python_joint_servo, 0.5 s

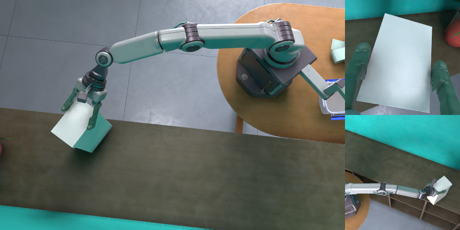R joints 29 66 38 54 44 105, 676 -228 249, 79 22 -57, 27 -96 1, 86. Camera 570 107 1200, -13 -16 -98, -78 63 0
arm.servo_j([0.499, 1.157, 0.667, 0.947, 0.774, 1.837])
arm.gripper.move(0.086)

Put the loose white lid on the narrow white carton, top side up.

arm.servo_j([0.501, 1.174, 0.689, 0.997, 0.755, 1.784])
arm.gripper.move(0.083)
